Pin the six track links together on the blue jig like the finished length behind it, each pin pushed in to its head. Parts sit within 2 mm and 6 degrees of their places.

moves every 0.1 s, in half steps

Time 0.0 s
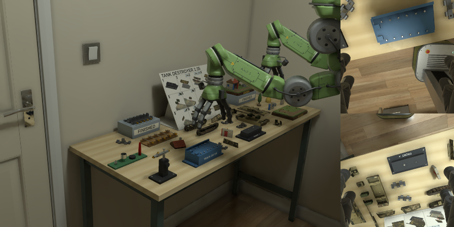C519 R617606651500600500415500447126t518426647i518574647m482574647r482426647e680571616 L543623572500600500585500553126t518574647i518426647m482426647r482574647e613585551

R503498500 L503498500t500499500i500501500m500501500r500499500
Rt500506500i500494500m500494500r500506500 Lt500494500i500506500m500506500r500494500
R504496499t500512500i500489500m500489500r500511500 L502496499t500488500i500512500m500512500r500488500
R503496498t500511500i500489500m500489500r500511500 Lt500489500i500511500m500511500r500489500
Rt500509499i500490499m500490499r500510499 L504496499t500491500i500511500m500511500r500489500
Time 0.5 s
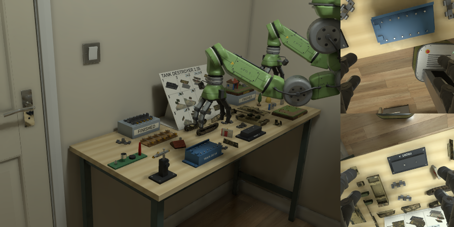C519 R617605651500600500415500447110t518437647i518563647m482563647r482437647e680570616 L542622572500600500585500553109t518563647i518437647m482437647r482563647e613584551

Rt500506500i500489500m500489500r500511500 L504498499t500494500i500511500m500511500r500489500
Rt500505500i500489500m500489500r500511500 Lt500495500i500511500m500511500r500489500
Rt500505500i500488500m500488500r500512500 Lt500495500i500511500m500511500r500489500
Rt500507500i500489500m500489500r500511500 Lt500493500i500511500m500511500r500489500
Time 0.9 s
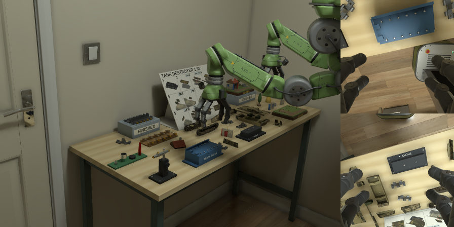C519 R617605651500600500415500447089t518445647i518550647m482550647r482450647e680570616 L543622572500600500585500553089t518555647i518450647m482450647r482550647e613584551

Rt500508500i500489500m500489500r500511500 Lt500492500i500511500m500511500r500489500
R506498501t500508500i500488500m500488500r500512500 L504496499t500492500i500511500m500511500r500489500
Rt500509500i500488500m500488500r500512500 Lt500491500i500512500m500512500r500488500
Rt500509500i500488500m500488500r500512500 Lt500491500i500512500m500512500r500488500
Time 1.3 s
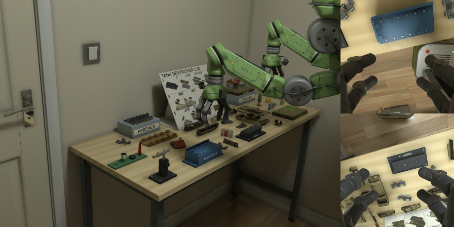C519 R617605651500600500415500447064t518455647i518536647m482536647r482464647e680570616 L543622572500600500585500553065t518545647i518464647m482464647r482536647e613584551

Rt500509500i500488500m500488500r500512500 L504498499t500492500i500512500m500512500r500488500
Rt500511500i500494500m500494500r500506500 Lt500489500i500506500m500506500r500494500
Rt500512500i500494500m500494500r500506500 Lt500488500i500506500m500506500r500494500
R503498498t500512500 Lt500487500
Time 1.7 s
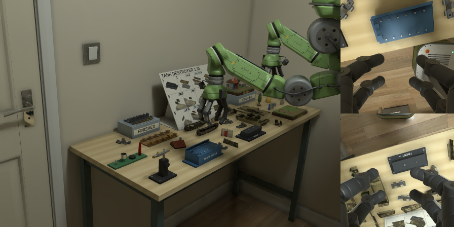C519 R617605651500600500415500447041t518469647i518525647m482525647r482475647e680570616 L543622572500600500585500553041t518531647i518474647m482474647r482526647e613584551

Rt500504499i500492498m500492498r500508498 Lt500496499i500509498m500509498r500491498 B503497505
Rt500501500i500499500m500499500r500501500 Lt500498500i500502500m500502500r500498500 B510489515
Rt500503499i500497499m500497499r500503499 Lt500497500 B519480528
Rt500510498i500489497m500489497r500511497 B527472540
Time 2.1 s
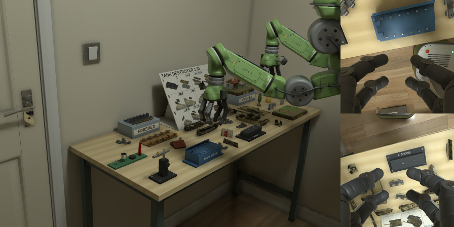C519 R615605652500600500417501444030t518474646i518521646m482521646r482479646e679570621 L544622570500600500583500556030t518525647i518479647m482479647r482521647e615584553

Rt500503500i500502500m500502500r500498500 B535465551
Li500499500m500499500r500501500 B541459559
Ri500507502m500507502r500493502 B544456565
B547455568
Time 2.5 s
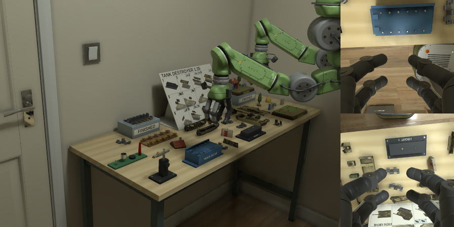C519 R604605664500600500428500431028t518478646i518522646m482522646r482478646e673570643 L548622572500600500572500569029t518522647i518478647m482478647r482522647e621584565

B547455569
B546455567
B542458563
B538463555
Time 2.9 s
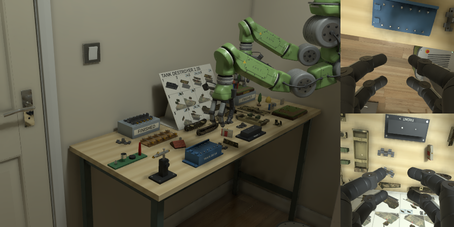C519 R589605674500600500443500418029t518478646i518522647m482522647r482478647e661570666 L552622572500600500557500582029t518522647i518478647m482478647r482522647e625584580

B531469546
B523476535
B515484524
B507493511
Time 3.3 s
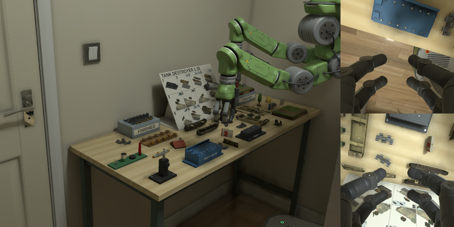C519 R580606678500600500452500412029t518478646i518522647m482522647r482478647e652570678 L554622573500600499548501588029t518522647i518478647m482478647r482522647e626584589

hold
hold
hold
hold
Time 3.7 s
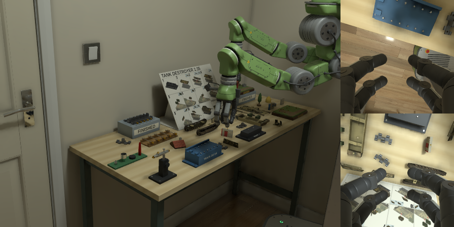C519 R580605677500600500453500412029t518478646i518522647m482522647r482478647e652570678 L555622571500600500547500588029t518522647i518478647m482478647r482522647e626584589

hold
hold
hold
hold
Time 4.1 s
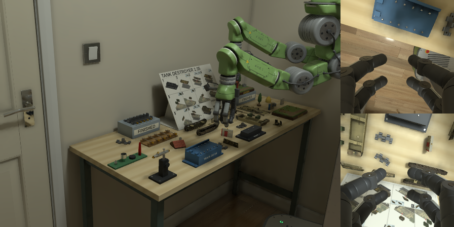C519 R579605678500600500453500412029t518478646i518522647m482522647r482478647e651570679 L554622572500600500548500588029t518522647i518478647m482478647r482522647e626584589

hold
hold
R497506528500484500500 L495506519500522500500
R491514557500466500500 L484514541500550500500
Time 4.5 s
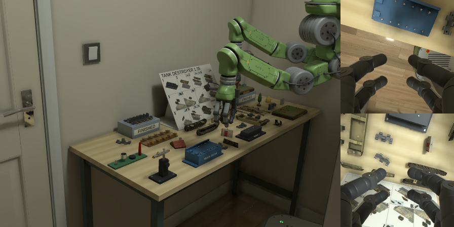C519 R579606679500600500457500410029t518478646i518522647m482522647r482478647e651570679 L554623573500600500553500585029t518522647i518477647m482477647r482522647e626584589

R492520587500448500500 L475524562500576500500
R501524608500432500500 L472530575500594500500
R526530614500424500500e517520538 L484532584500604500500e491520515
R550530610500422503500 L500530584501606502500e507512515
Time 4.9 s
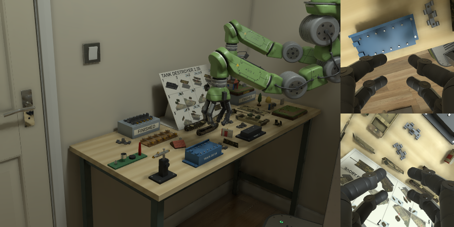C519 R579611700501600500501500400029t518478646i518522647m482522647r482478647e652572686 L548629588501600499593500536029t518522647i518477647m482477647r482522647e622589591

R568528604501424502500 L521530582501606502500e522514516
R576526601501426502500 L536532579501604502500
R576528598503426500500 L538540575502598499500
R575530596502426499500 L533552565502586499500
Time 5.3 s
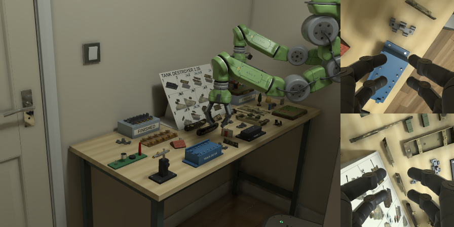C519 R594617722499600499553500415029t518478646i518522647m482522647r482478647e662576691 L554636605500600499593500462029t518522647i518477647m482477647r482522647e628594594

R572528596502428499500 L519564541502554499500
R570528590502432499500 L507572515502522499500
R563524578502440499500 L501558502
R554518562502450499500 L503538498501500502500
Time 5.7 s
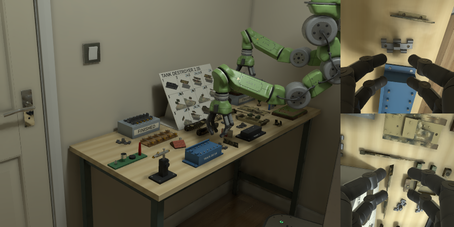C519 R609623741500600499587500451029t518478646i518522647m482522647r482478647e668578695 L556650611501600500580499440029t518522647i518477647m482477647r482522647e630601594

R539512543503464500500 L503518498
R527506528503476500500
R513502513502488499500
hold
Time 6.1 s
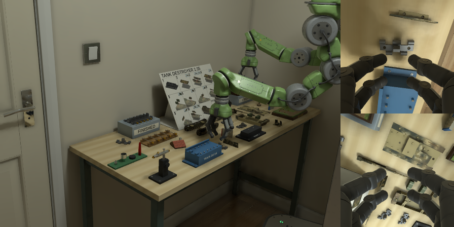C519 R615625748500600500595500469029t518478646i518522647m482522647r482478647e670578696 L557653611500600500580500441029t518522647i518477647m482477647r482522647e631602594

R499500498500500500500
hold
R502498499
hold
hold
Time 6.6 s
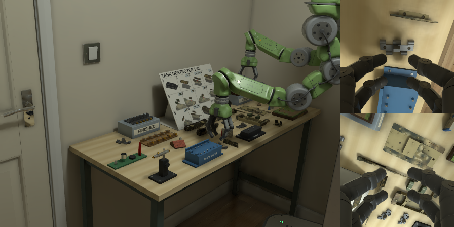C519 R614625748500600500595500469029t518478646i518522647m482522647r482478647e669578696 L557653611500600500581500441029t518522647i518477647m482477647r482522647e631602594

hold
R502498496
hold
hold
hold
